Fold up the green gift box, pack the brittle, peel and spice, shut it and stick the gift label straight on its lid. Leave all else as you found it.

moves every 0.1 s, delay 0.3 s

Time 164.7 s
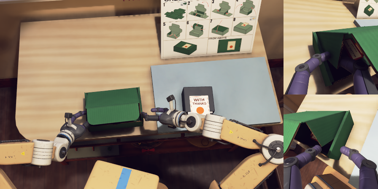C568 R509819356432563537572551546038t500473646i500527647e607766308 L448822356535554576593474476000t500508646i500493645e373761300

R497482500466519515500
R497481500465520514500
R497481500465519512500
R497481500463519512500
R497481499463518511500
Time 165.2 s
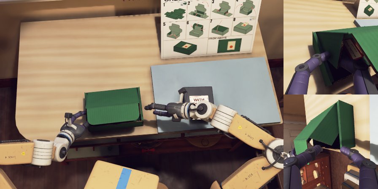C568 R512811356422560521558580487038t500473646i500527647e610769305 L448822356535554576593474476000t500508646i500493645e373761300

R497480499462518510500
R493482499463517509500e493497507
R487483499465516508500
R476487497473512505500
R460495495487505502500
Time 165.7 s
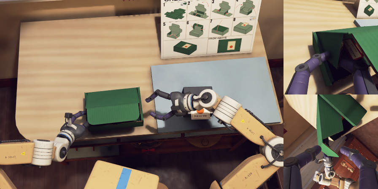C568 R510801356416554509527554421038t500473646i500527647e609769307 L448822356535555576593474476000t500508646i500493645e373761300

R450501494
R447506494
R455509494 Li500515494
R469512494502501501500e480500514
R483509496
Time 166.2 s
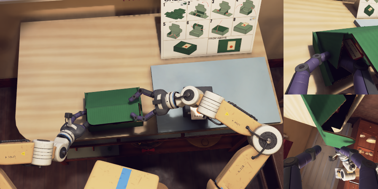C568 R491798354414551503513526404038t500473646i500527647e600767316 L448822356535555576593474476000t500508646i500493645e373761300

hold
R499501499
R501500499501500500500
hold
hold
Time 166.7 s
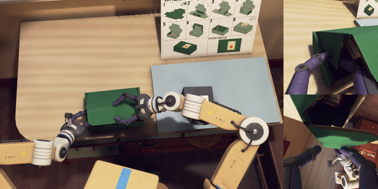C568 R479802352414551504512528405038t500473646i500527647e590766323 L448822356535555576593474476000t500508646i500492645e373761300

Ri500500499 Lt500491496i500508498
Lt500499500i500501500
Lt500502500i500498500
Lt500504500i500496500
L501500499499500500500t500511499i500489500
Lt500511500i500487501
Ri500500501 Li500490501
Li500496501
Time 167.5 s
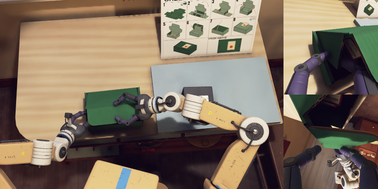C568 R479803352414551504512528405038t500473646i500527646e590766323 L448822356535555576593473476004t500511646i500490645e372762300

L499496494496502497500
R499500499502500500500i500501501 L498493486490506493500
R499501499 L494491483486508490500
R499503499502500500500 L488491485486507490500
R500504499502500500500i500504501 L483492489488506490500
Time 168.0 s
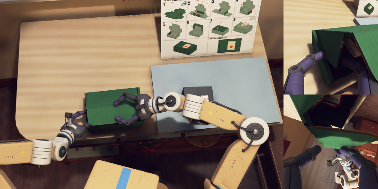C568 R479802352414551504512528405037t500473646i500526646e590766322 L448822355537557574593471476026t500521646i500479647e371762299

R500502499503500500500 L480495492489506491500
R500501499503500500500 L475494497487505492500e482512476
R500501498i500503500 L471491506484504494500
R501502498501500500500 L473489520481502495500
R501502498501500500500 L481492537478501495500
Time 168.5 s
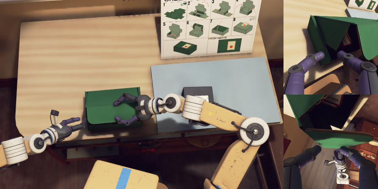C568 R479803352414550506512532406037t500473646i500526647e591767322 L441819348556563554582449474026t500521646i500479647e354772283

R501501498 L488497547477501495500
R501502498501500500500i500502501 L493500549478500495500e547484550
R501502498 L499501547483500496500e555487549
R501501498 L507503546490500498500e560497547
R501502498501500500500 L518507543497499499500
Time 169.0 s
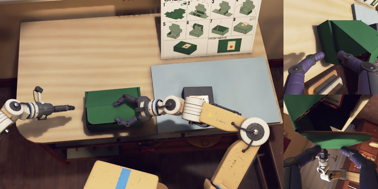C568 R479804352414550507512534407039t500472646i500527646e591767322 L429816362566570526574433492026t500521646i500479647e359769290

R501502498 L530511535505499501500
R500502499501500500500 L540513525509499502500
R500503499502500500500i500499500 L547513515507499501500
R501503500503500500500 L550512508
R501503501503501501500t500499501 L551510505
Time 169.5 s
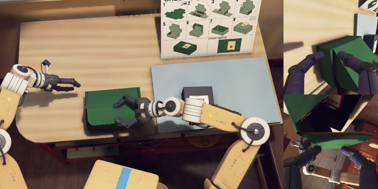C568 R479806351414550508512536407039t500473646i500529647e592768322 L435820385569570515571430502026t500521646i500479647e386769312

R500504501502501500500 L551510503498499500500
R500503500502500500500i500499499 L552510498490499499500
R500503500502500500500 L542507494486499498500
Rt500498500i500498499 L524503495
hold
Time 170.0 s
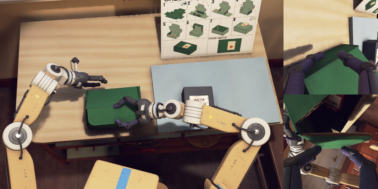C568 R479807351413548510511540409039t500473646i500528647e592769322 L462827391569571517572430499026t500522646i500479647e402774319

hold
hold
hold
L499498497
Ri500500501 L498498496
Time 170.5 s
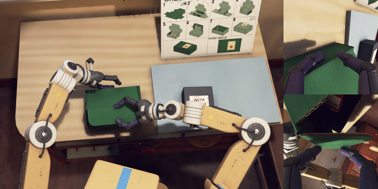C568 R479808351413548511512542410038t500473646i500527646e593769323 L473829390570571509570430509026t500522646i500479647e417778321

L497498497
hold
L499499497
Rt500498501
hold
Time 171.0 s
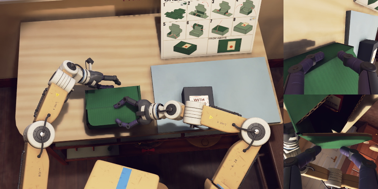C568 R479808351413548511512542410038t500473646i500527647e593769322 L473829390570571509570429508026t500522646i500479647e416778321

R499500503502501500500 L500499496
R499501508504501500500 L503499494
R499504511504501500500 L504499494
R499506510504500500500 Li500501500
R499507510503500501500t500501499i500498499
R498508511502501501500i500497499 L501499496
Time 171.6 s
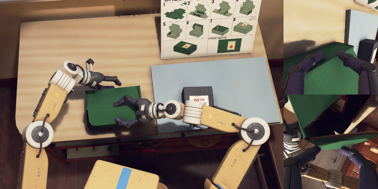C568 R479809354413547513511545411041t500471647i500528647e592770323 L473829389570571509571430508026t500522646i500479647e415777321

R499509507505501500500i500496499 Li500502500
R499510501512500501500t500501500i500495499
R500512497516500502500
R501513494515501502500t500503499i500496499
R501513493512501501500t500507498i500492498e502512501 L501499497i500503499
